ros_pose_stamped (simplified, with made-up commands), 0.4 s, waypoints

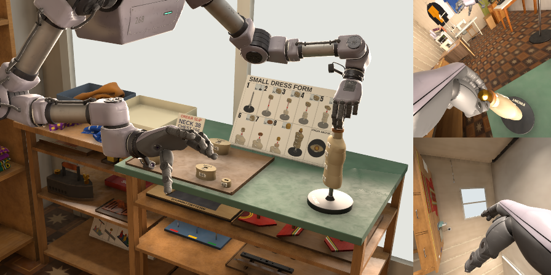R 382 -298 402, 80 -52 -32, 58 49 65, 96, tips 15 -12 123, 26 105 124, 5 106 125, -16 106 122, -40 102 103. L 463 451 288, 2 0 -100, -7 100 0, 20, tips 14 -29 124, 22 -65 126, 5 -62 125, -12 -43 56, -28 -40 51. Base. Camera 938 -1163 896, -47 80 -38, 86 52 2
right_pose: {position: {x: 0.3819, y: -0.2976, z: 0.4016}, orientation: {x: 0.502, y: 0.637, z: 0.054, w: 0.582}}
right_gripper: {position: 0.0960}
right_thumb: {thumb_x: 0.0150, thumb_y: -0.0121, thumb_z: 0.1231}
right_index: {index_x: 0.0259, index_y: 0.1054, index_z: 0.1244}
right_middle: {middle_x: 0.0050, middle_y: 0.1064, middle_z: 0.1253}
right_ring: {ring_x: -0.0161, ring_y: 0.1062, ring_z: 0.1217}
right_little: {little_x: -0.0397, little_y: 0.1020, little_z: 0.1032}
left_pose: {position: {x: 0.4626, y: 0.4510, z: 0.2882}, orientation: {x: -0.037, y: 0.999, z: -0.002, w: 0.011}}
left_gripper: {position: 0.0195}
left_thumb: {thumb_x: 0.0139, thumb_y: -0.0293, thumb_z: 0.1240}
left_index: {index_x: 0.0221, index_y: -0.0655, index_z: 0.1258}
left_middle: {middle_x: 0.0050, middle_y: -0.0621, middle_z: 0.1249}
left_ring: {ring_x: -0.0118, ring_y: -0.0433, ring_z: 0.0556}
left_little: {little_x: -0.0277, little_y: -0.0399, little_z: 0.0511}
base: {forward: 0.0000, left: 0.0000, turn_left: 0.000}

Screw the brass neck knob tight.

right_pose: {position: {x: 0.3808, y: -0.2977, z: 0.4011}, orientation: {x: 0.502, y: 0.638, z: 0.053, w: 0.581}}
right_thumb: {thumb_x: 0.0150, thumb_y: -0.0120, thumb_z: 0.1231}
right_ring: {ring_x: -0.0161, ring_y: 0.1062, ring_z: 0.1218}
left_pose: {position: {x: 0.4597, y: 0.4497, z: 0.2880}, orientation: {x: 0.051, y: 0.999, z: -0.003, w: 0.001}}
left_gripper: {position: 0.0047}
left_thumb: {thumb_x: 0.0176, thumb_y: -0.0459, thumb_z: 0.1190}
left_index: {index_x: 0.0212, index_y: -0.0545, index_z: 0.1228}
left_middle: {middle_x: 0.0050, middle_y: -0.0556, middle_z: 0.1227}
left_ring: {ring_x: -0.0116, ring_y: -0.0428, ring_z: 0.0558}
left_little: {little_x: -0.0276, little_y: -0.0404, little_z: 0.0512}
base: {forward: 0.0001, left: 0.0001, turn_left: 0.000}
